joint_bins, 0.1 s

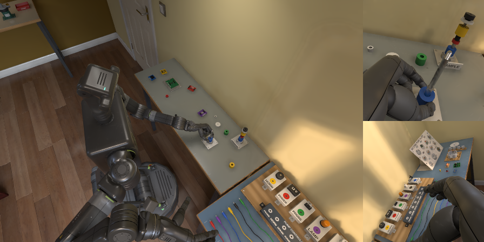R joints 90 143 -41 138 102 -63 98, 206 -463 1320, 79 29 -54, 32 -95 -4, 96, tips 15 -12 123, 21 106 124, 4 106 125, -13 107 122, -28 104 102. L joints 18 14 -45 104 -7 -53 98, 487 -33 895, 33 -71 -62, -91 -42 0, 14, tips 15 -26 124, 15 -66 125, 7 -45 63, -10 -43 56, -22 -42 51. Torso joints 357. Base. Camera 126 -534 1962, 19 53 -83, 94 -34 -1

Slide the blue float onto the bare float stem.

128 128 128 128 128 128 128 255 128 128 128 128 128 128 128 128 128 128 128 128 128 128 128 128 128 128 128 128 128 128 44 128 129 128 128 127 128 128 128 128 128 128 128 128 128 128 128 128 128 128
